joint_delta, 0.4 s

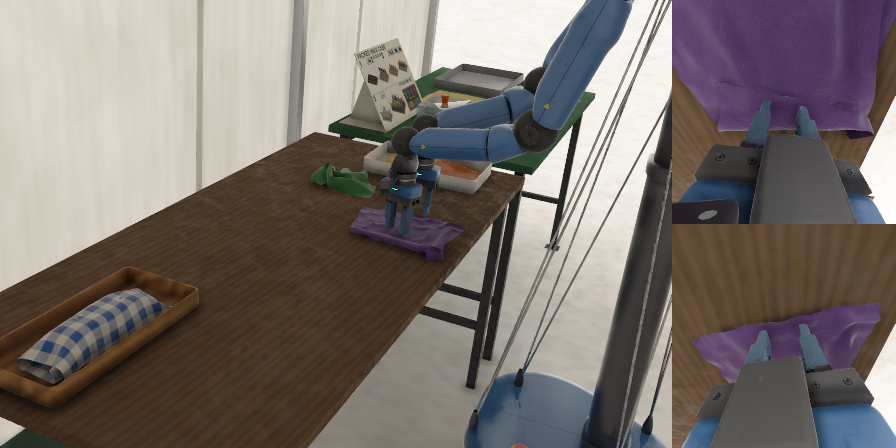R joints -30 23 50 0 -74 116, 484 18 832, -1 -1 -100, -100 -6 1, 43. L joints -7 11 68 0 -79 -102, 488 169 835, 0 0 -100, -95 32 0, 37. Torso joints 838. Base. Camera -43 1965 1632, 33 -86 -40, -92 -39 7

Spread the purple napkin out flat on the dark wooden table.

R501517438504550493500 L503512448502541497500 B500500500
